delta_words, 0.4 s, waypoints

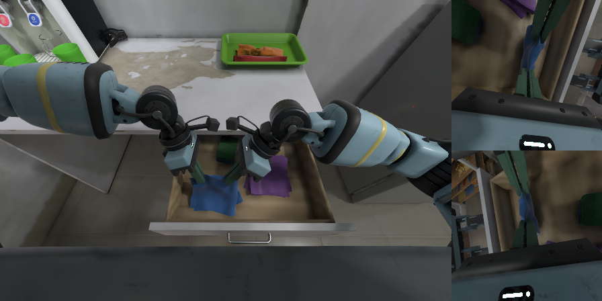R 9 401 167, -56 78 -28, 0 34 94, 3. L -68 403 172, 29 90 -31, 0 -32 -95, 3. Base. Head 0 57. Camera 500, 0 84 54, 100 0 0

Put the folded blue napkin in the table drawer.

R down 1 away 26 tipaway 3 open 2 L left 1 down 2 away 26 tipaway 3 open 1 B500500500 E499499
